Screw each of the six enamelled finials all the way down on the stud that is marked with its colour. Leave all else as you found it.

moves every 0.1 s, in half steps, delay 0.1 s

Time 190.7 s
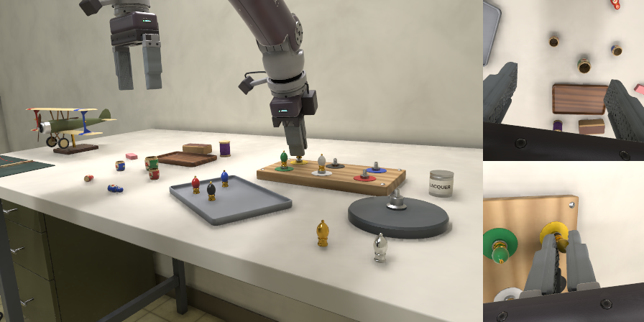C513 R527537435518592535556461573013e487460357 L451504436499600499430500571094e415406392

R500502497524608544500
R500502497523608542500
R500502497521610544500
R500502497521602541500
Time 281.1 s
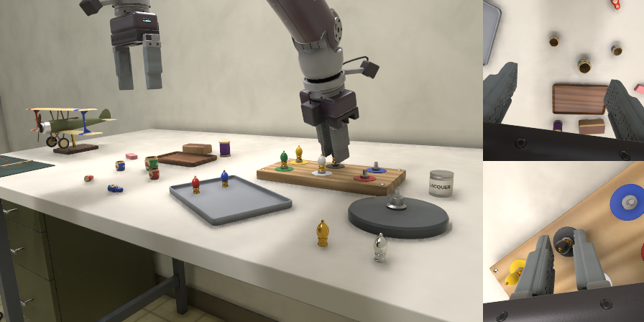C513 R543538424521593531556514418024e494459352 L451504436499600499430500571094e415406392

R499498499496478493500
R497498497500496500500
R499498496
hold
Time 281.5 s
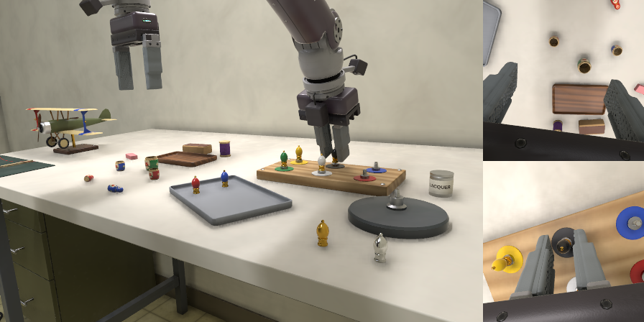C513 R543539424521593531571507430024e495460352 L451504436499600499430500571094e415406392

hold
hold
R499496499501506501476
R499496499504516504500
R499498496511552517500
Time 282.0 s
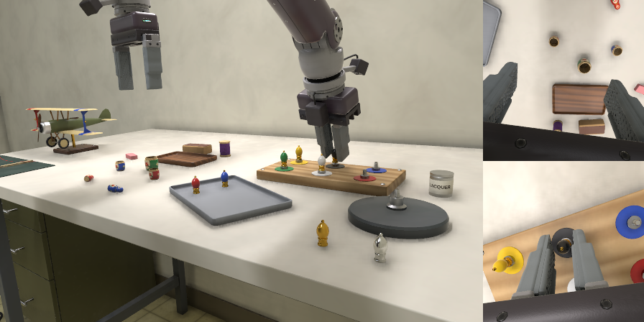C513 R543538424521593531569509428013e495460352 L451504436499600499430500571094e415406392

R499498496520590531500
R497498497524608538500
R497498497527612538500
R497498497528612539500
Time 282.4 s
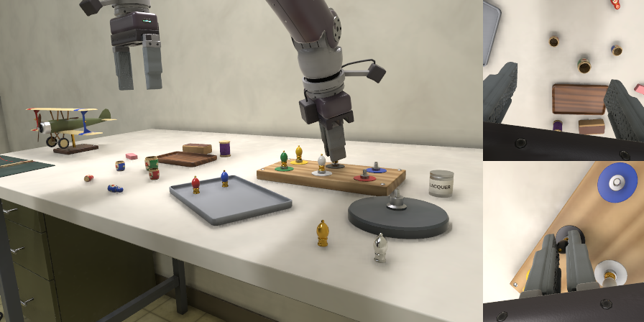C513 R543538424522593530496531405013e494459352 L451504436499600499430500571094e415406392

R499500499528610539500
R499500499527610538500
R499500499527612538500
R499500499527612538500
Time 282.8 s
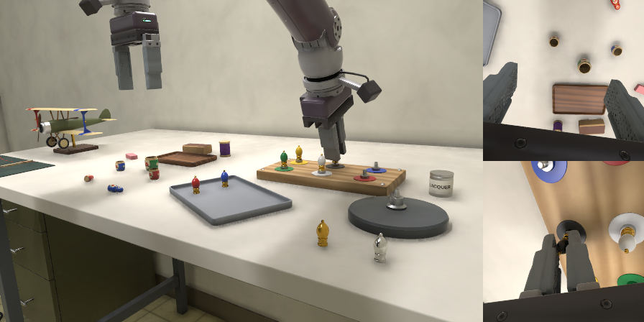C513 R543538424521593530421534449013e494460352 L451504436499600499430500571094e415406392

R499500499527612538500
R499502499527612538500
R499502499527610538500
R499500499526610539500
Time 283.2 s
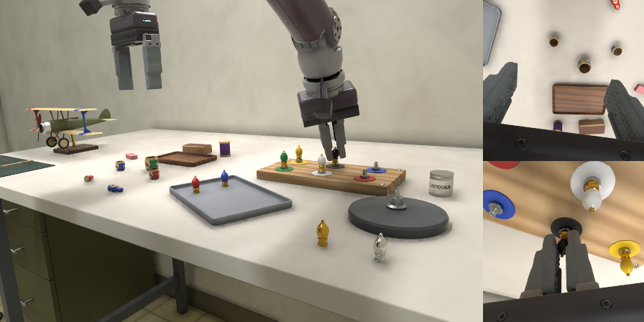C513 R543538424521593531404515522012e494459352 L451504436499600499430500571094e415406392

R499500499526610539500
R500498500527610538500
R500498500527612538500
R501498499528612539500
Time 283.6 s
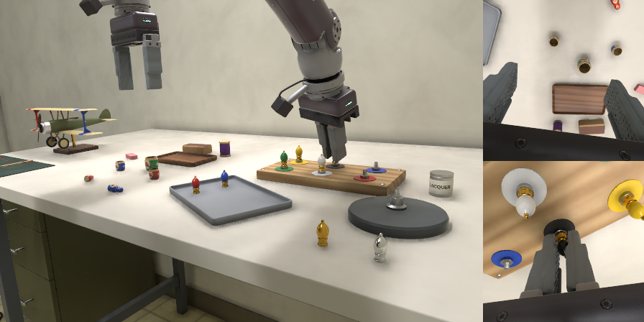C513 R543539424521593530461480590013e494460352 L451504436499600499430500571094e415406392

R500498497528612539500
R500498497528612539500
R500500497527610538500
R500500497528610537500
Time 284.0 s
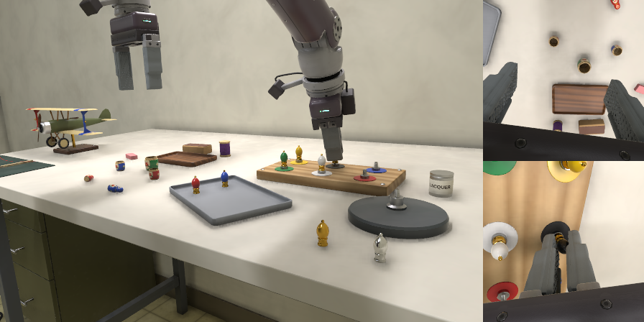C513 R543538424520593530547464581013e494460352 L451504436499600499430500571094e415406392

R500500497528612537500
R500500497527612538500
R500502497526610539500
R500502497526612537500
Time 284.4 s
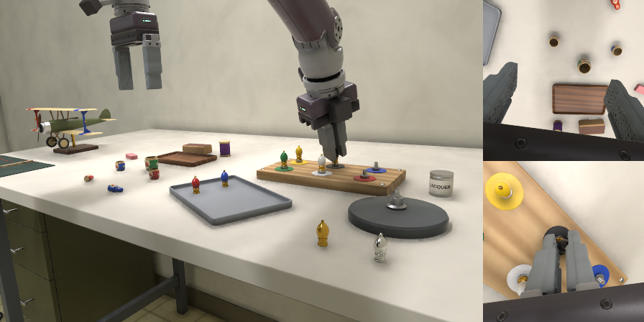C513 R543538424520593531594472521012e495459352 L451504436499600499430500571094e415406392

R499502499523604534500
R499500499514560520500
R499500499503508503512
R499500499490452484500
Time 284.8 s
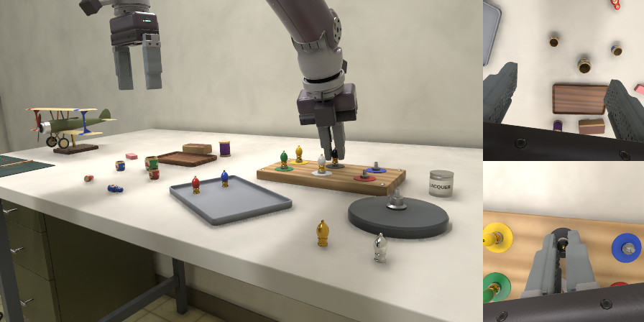C513 R543538424521593531592491463012e494459352 L451504436499600499430500571094e415406392

R499498499480410469500
R500496497476392462500
R499496496474388461500
R500496497474388461500
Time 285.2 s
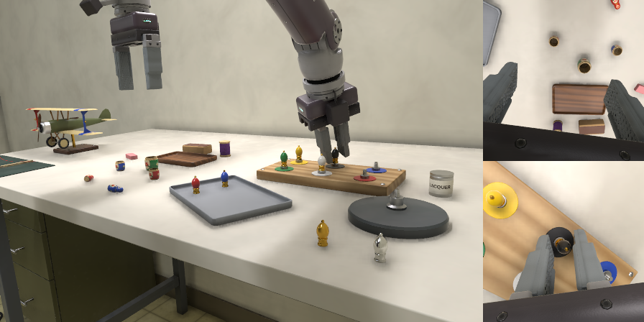C513 R543539424521593531586467539024e494459352 L451504436499600499430500571094e415406392

R499496499474390463500
R497498497474390463500
R499498496476388462500
R499500496474388461500
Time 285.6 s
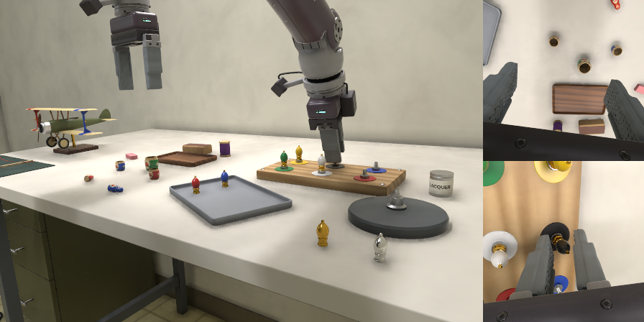C513 R543539424520593531518465592024e495459352 L451504436499600499430500571094e415406392

R500498497474388461500
R499498499476390462500
R497498497476390462500
R499498496474390461500
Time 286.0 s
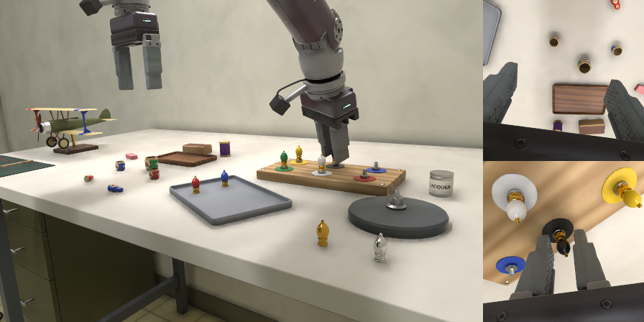C513 R543539424521593531445485582024e495460352 L451504436499600499430500571094e415406392

R500496497474390461500
R499496499474388461500
R497498497474388461500
R499498496474390461500
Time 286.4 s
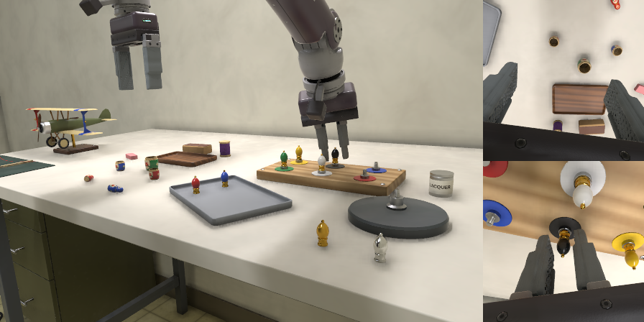C513 R543539424521593531402518513024e494460352 L451504436499600499430500571094e415406392

R500498497474390461500
R500498497474390463500
R497498497474390463500
R499498496474388461500
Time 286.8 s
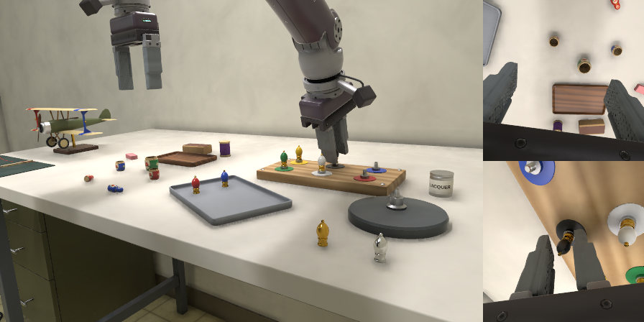C513 R543539424521593531442537427024e494460352 L451504436499600499430500571094e415406392

R499498496474388461500
R499498499476390462500
R499498499476390462500
R500498497476390462500
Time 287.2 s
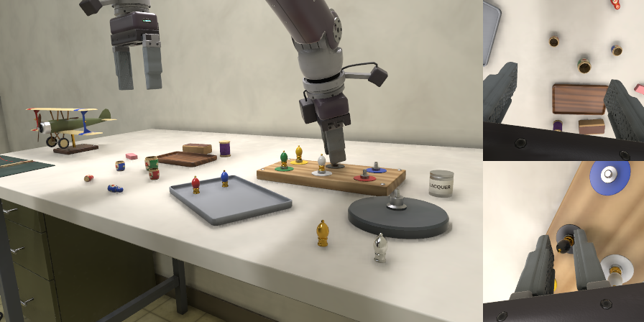C513 R543539424521593531526525407024e494460352 L451504436499600499430500571094e415406392

R499498496477396463500
R499498496486434477500
R499496499
hold
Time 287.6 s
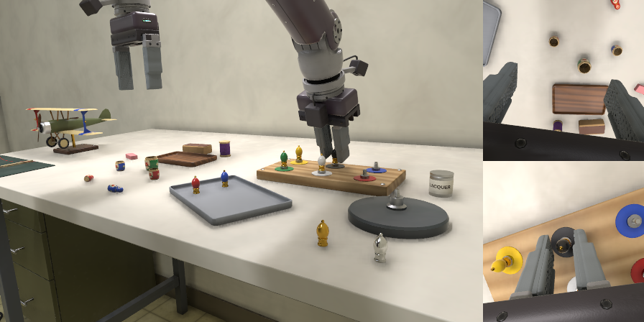C513 R543539424521593531571507430024e494460352 L451504436499600499430500571094e415406392

hold
R499500496501504501476
R499500496504516504500
R499498496513554518500
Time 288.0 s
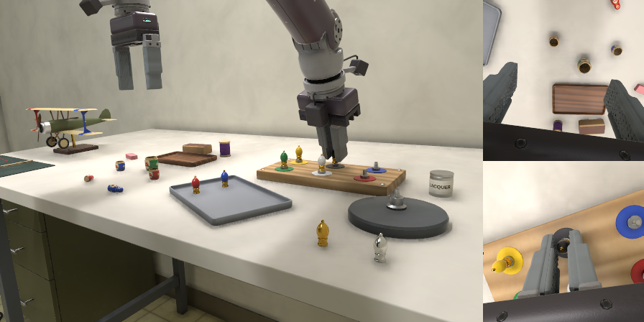C513 R543539424521593531569509428013e495460352 L451504436499600499430500571094e415406392

R499498496521590532500
R499498496524608538500
R499498496526612539500
R497498497527612538500
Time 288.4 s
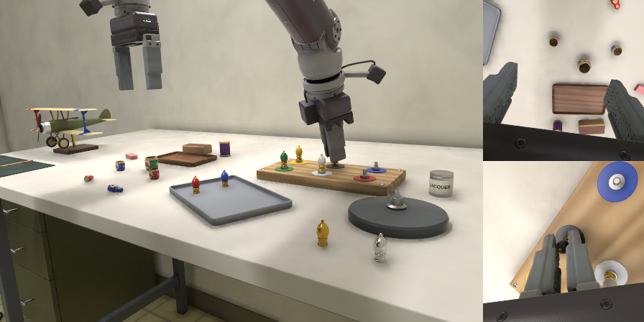C513 R543539424521593530506529405013e494460352 L451504436499600499430500571094e415406392

R499498499527610538500
R499500499528610539500
R499500499527612538500
R499502499527612538500
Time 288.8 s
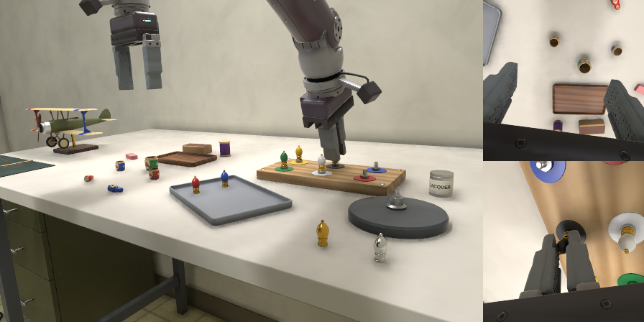C513 R543538424521593531427536441013e494460352 L451504436499600499430500571094e415406392

R499502499527610538500
R499502499527610538500
R499502499524612538500
R499500499524612538500
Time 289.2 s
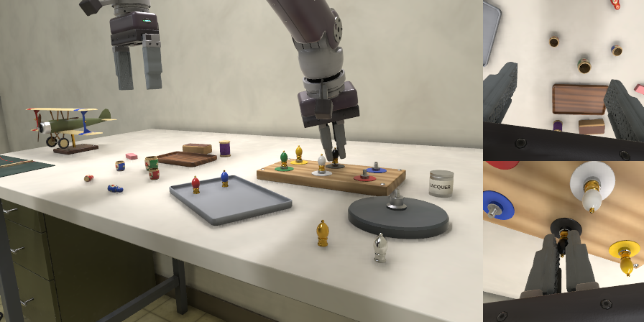C513 R543539424521593530406511532012e494460352 L451504436499600499430500571094e415406392

R499500499527610538500
R499500499528610539500
R499498499528612539500
R500498497526612539500
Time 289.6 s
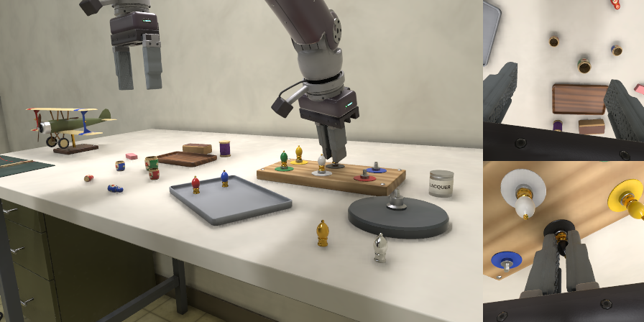C513 R543539424521593531452482586012e494460352 L451504436499600499430500571094e415406392

R500498497527610538500
R500498497528610539500
R500500497530612538500
R500500497527612538500
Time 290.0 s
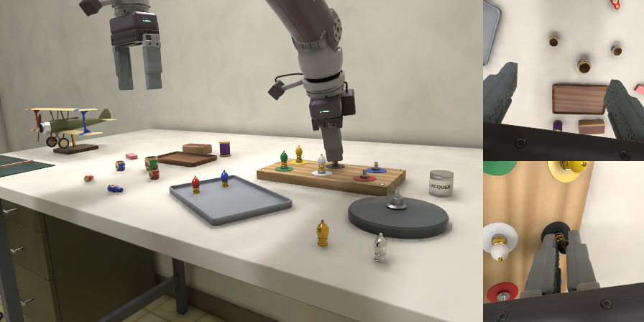C513 R543538424521593530547463580013e494460352 L451504436499600499430500571094e415406392

R500500497527612538500
R500502497527612538500
R500502497526612537500
R500502497526610537500
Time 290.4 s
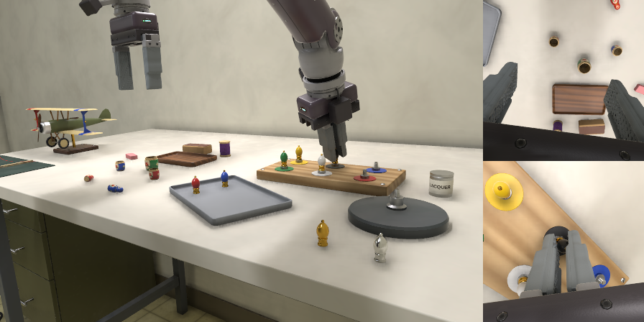C513 R543538424520593531594473520013e495460352 L451504436499600499430500571094e415406392

R500502497524602535500
R499502499514560520500
R499500499503508503512
R499500499490452484500
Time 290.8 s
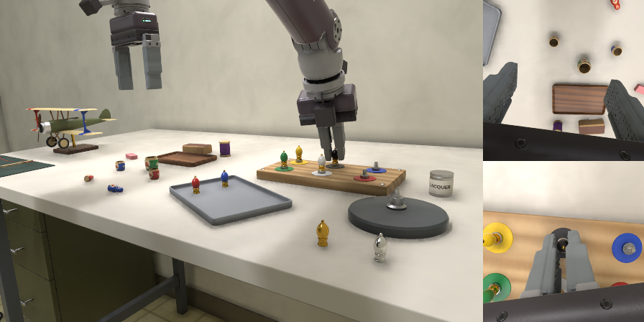C513 R543539424521593531593491464012e494459352 L451504436499600499430500571094e415406392

R499500499480410469500
R499496499476392462500
R499496496474388461500
R499496496474388461500
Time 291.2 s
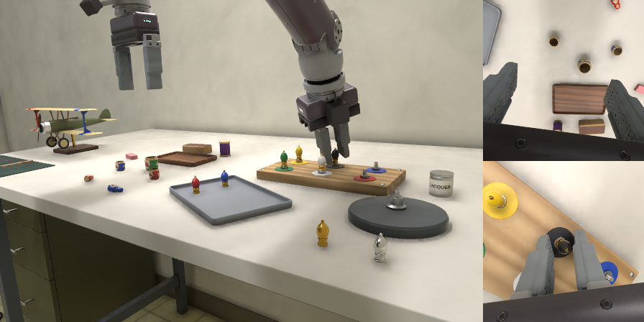C513 R543539424521593531587468538024e494460352 L451504436499600499430500571094e415406392

R500498497476390462500
R499498499476390462500
R499498499474388461500
R497498497473388462500
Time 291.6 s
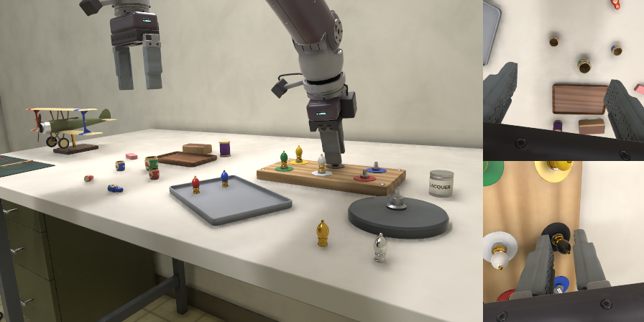C513 R543539424521593531518465592024e494460352 L451504436499600499430500571094e415406392

R499496496474390463500
R499498496476390462500
R499498496474390461500
R497498497474388461500
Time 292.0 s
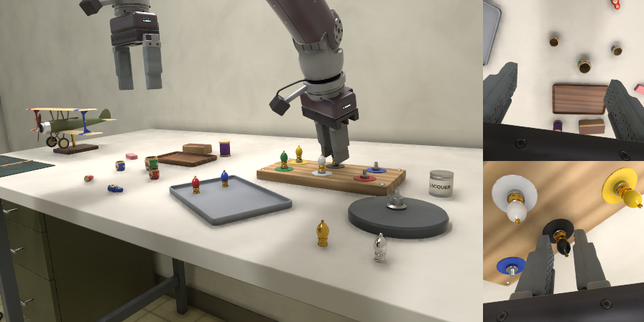C513 R543539424521593531445485582024e495460352 L451504436499600499430500571094e415406392

R499498499476388462500
R500498497474390461500
R499498496474390461500
R499498496474388461500
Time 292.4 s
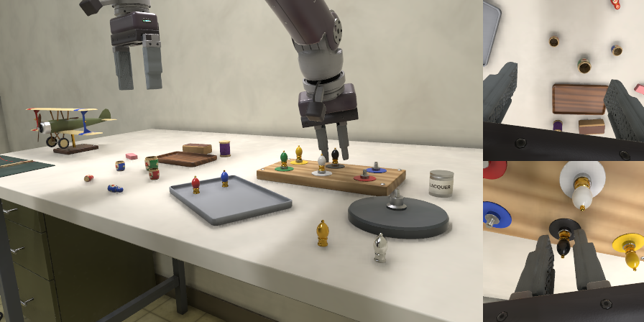C513 R543539424521593531403518514024e494460352 L451504436499600499430500571094e415406392

R500496497474388461500
R499496499474390461500
R499498499476390462500
R499498496476390462500
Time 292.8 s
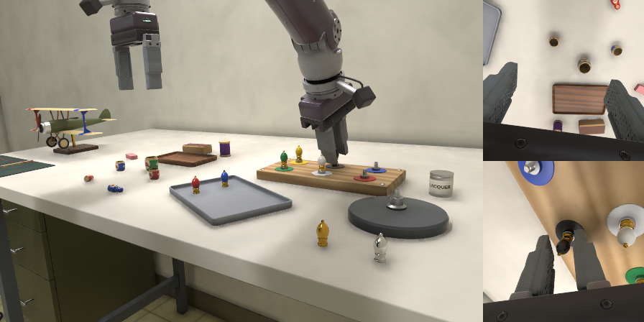C513 R543539424521593531442537427024e494460352 L451504436499600499430500571094e415406392

R499498496474390461500
R499498499474390461500
R499496499474388461500
R500496497476388462500
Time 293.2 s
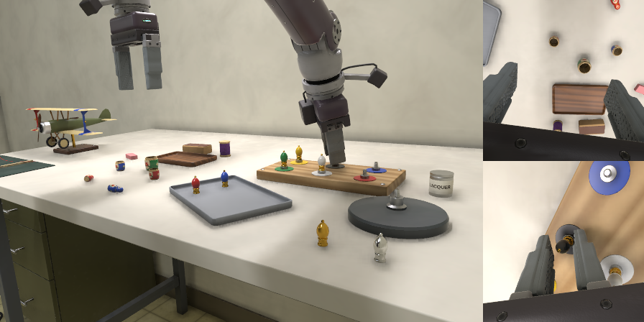C513 R543539424521593531526525407024e494460352 L451504436499600499430500571094e415406392

R499498496476396465500
R500498497486436477500
R499498499
hold
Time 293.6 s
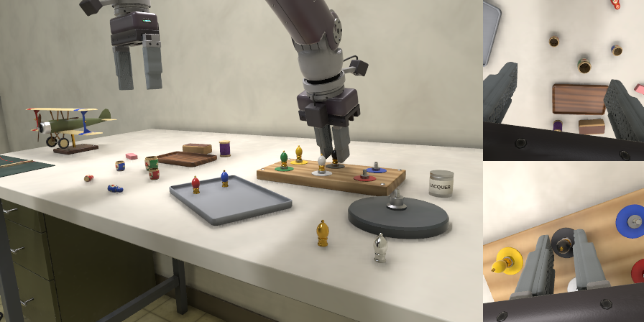C513 R543539424521593531571508430024e494460352 L451504436499600499430500571094e415406392

R497498497500500500500
hold
R500498497500500500476
R500498497501506501500
R500498497506516506500
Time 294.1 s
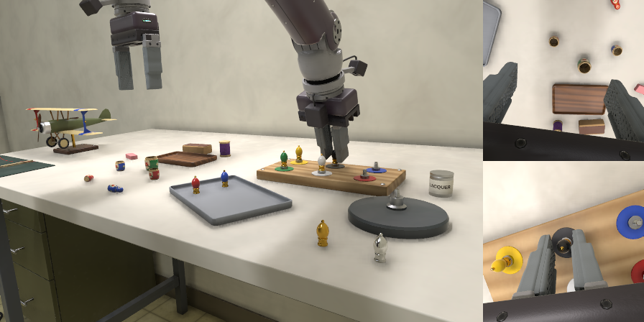C513 R543539424521593531571508430013e494460352 L451504436499600499430500571094e415406392

R500498497513552518500
R500498497520588531500
R500496497523604537500
R500498497526606537500
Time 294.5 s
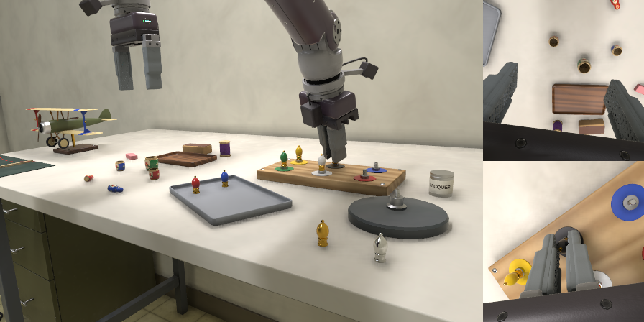C513 R543539424521593531539521410013e494460352 L451504436499600499430500571094e415406392

R499498499528608537500
R499498499528608537500
R499500499527608538500
R499500499527608538500
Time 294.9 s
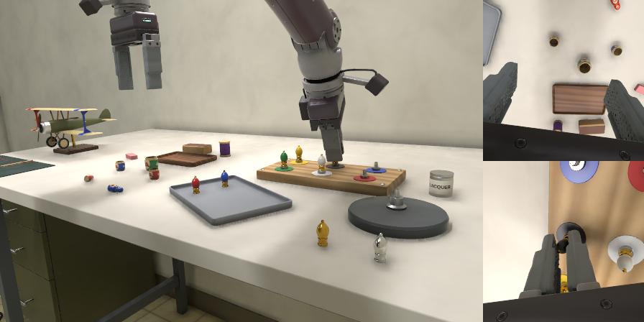C513 R543539424521593530457537418013e494460352 L451504436499600499430500571094e415406392

R499500499526608537500
R499502499526606537500
R499502499526606537500
R500502497524604535500
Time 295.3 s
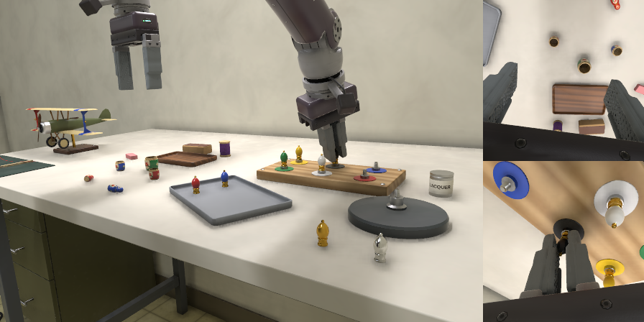C513 R543539424521593531405527484012e494460352 L451504436499600499430500571094e415406392

R499500499519582530500
R499500499513558521500
R499500499510540513500
R499500499509526508500
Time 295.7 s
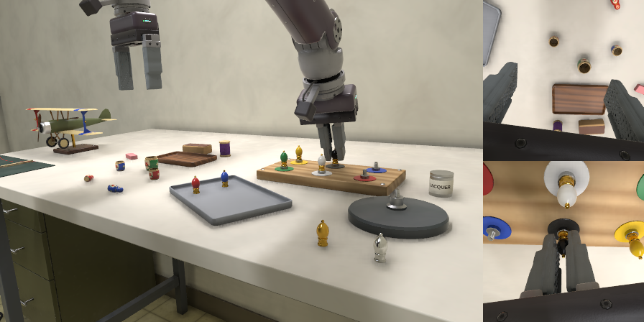C513 R543539424521593530413504549012e494460352 L451504436499600499430500571094e415406392

R499500499504512507500
R499500499500504503500
hold
hold
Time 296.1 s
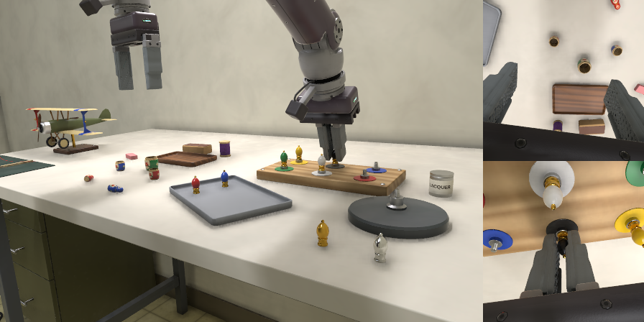C513 R543539424521593530417500556012e494460352 L451504436499600499430500571094e415406392

R499500499507522507500
R499500499511546517500
R500500497517572525500
R500498497521590532500
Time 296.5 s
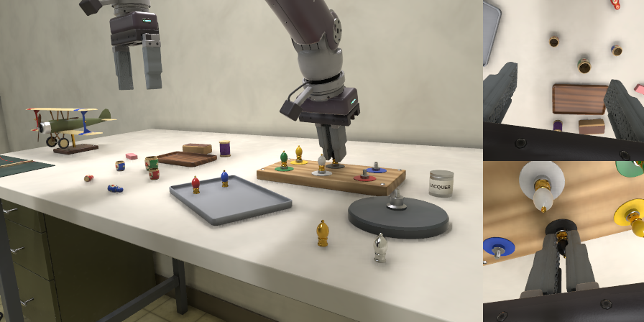C513 R543539424521593531428493569012e494460352 L451504436499600499430500571094e415406392

R500500497523600534500
R500498497524602535500
R500498497526602537500
R500500497526602537500
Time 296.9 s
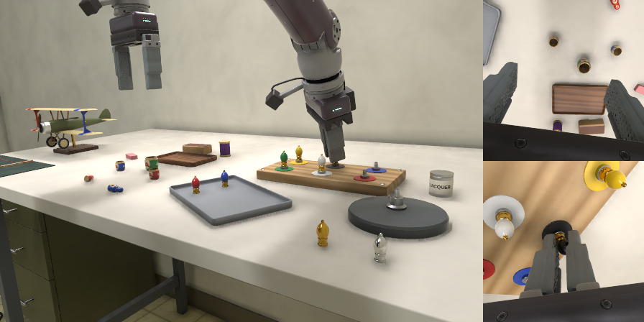C513 R543539424521593530504468595013e494460352 L451504436499600499430500571094e415406392

R500502497524602535500
R500502497524602535500
R499502499524602535500
R499502499523602534500
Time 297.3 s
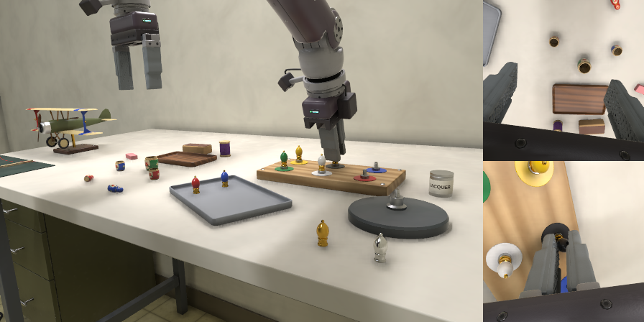C513 R543538424520593531567464565013e495460352 L451504436499600499430500571094e415406392

R499502499523600534500
R500502500524598532500
R500502500519580527500
R499502499513558518500
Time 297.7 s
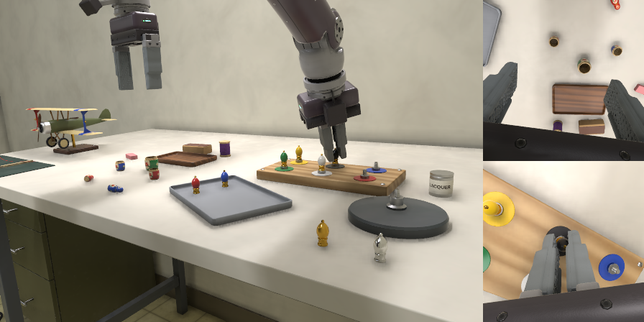C513 R543539424520593531598480494013e495460352 L451504436499600499430500571094e415406392

R499500499510538513500
R499500499506526508500
R499500499503514506500
hold
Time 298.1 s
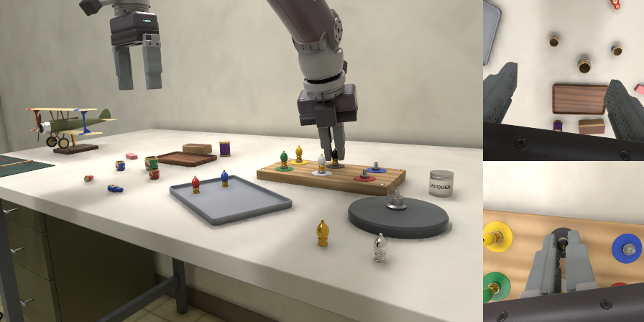C513 R543539424521593531592492462012e494460352 L451504436499600499430500571094e415406392

hold
R499500499501500499518
hold
R500498497500500500500
